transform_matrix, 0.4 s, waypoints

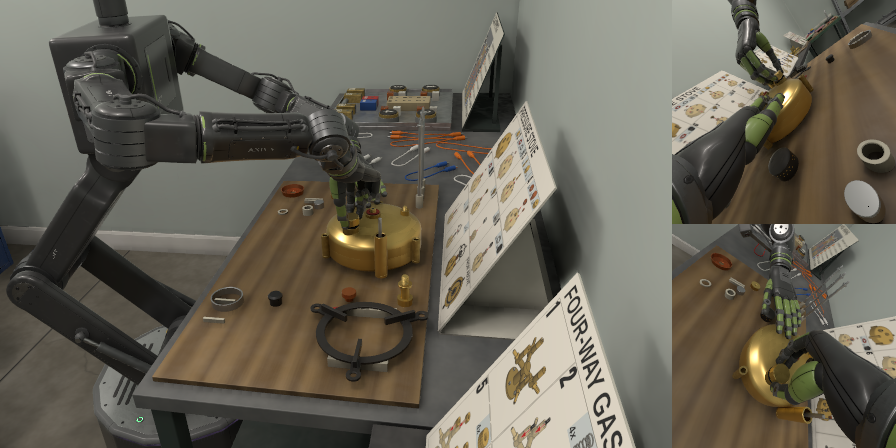R 501 -331 111, 0 0 -100, 43 90 0, 28, tips 15 24 125, 24 67 126, 6 67 126, -10 40 66, -21 39 59. L 512 -156 28, 8 -40 -91, -16 90 -41, 30, tips 55 -104 74, 27 -143 96, 4 -154 101, -17 -145 97, -40 -123 85. Base. Camera 492 -1297 601, -2 89 -46, 100 -1 -5
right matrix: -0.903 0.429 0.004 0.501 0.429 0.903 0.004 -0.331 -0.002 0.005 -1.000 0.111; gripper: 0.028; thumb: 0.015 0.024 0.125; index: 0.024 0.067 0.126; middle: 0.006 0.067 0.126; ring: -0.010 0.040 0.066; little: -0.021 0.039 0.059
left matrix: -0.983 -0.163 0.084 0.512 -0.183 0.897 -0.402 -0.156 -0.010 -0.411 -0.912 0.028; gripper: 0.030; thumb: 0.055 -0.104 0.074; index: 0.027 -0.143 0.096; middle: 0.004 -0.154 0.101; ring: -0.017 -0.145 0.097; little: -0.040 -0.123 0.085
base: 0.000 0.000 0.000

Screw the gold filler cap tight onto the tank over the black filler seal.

right matrix: -0.825 0.565 0.002 0.501 0.565 0.825 0.003 -0.332 0.000 0.004 -1.000 0.109; gripper: 0.011; thumb: 0.017 0.049 0.117; index: 0.022 0.055 0.122; middle: 0.006 0.057 0.122; ring: -0.010 0.040 0.061; little: -0.020 0.040 0.055
left matrix: -0.984 -0.170 0.058 0.510 -0.180 0.925 -0.335 -0.152 0.003 -0.340 -0.941 0.011; gripper: 0.015; index: 0.027 -0.142 0.097; middle: 0.004 -0.126 0.123
